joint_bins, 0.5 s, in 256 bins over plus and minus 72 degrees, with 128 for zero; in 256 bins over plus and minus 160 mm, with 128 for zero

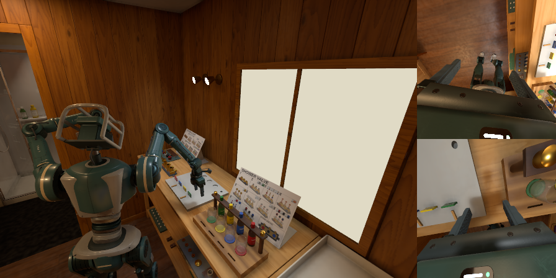R joints 119 4 114 131 -92 -49 -64, 207 -493 146, 4 -8 -100, -91 -41 0, 70. L joints 136 30 -104 94 -50 98 -118, 400 116 435, 0 0 -100, 0 -100 0, 110. Torso joints 467. Base. Camera -834 -391 893, 93 -15 -34, -16 -99 0

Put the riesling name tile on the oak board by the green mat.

119 108 148 109 122 129 174 163 128 128 128 128 128 128 128 255 128 128 128 128
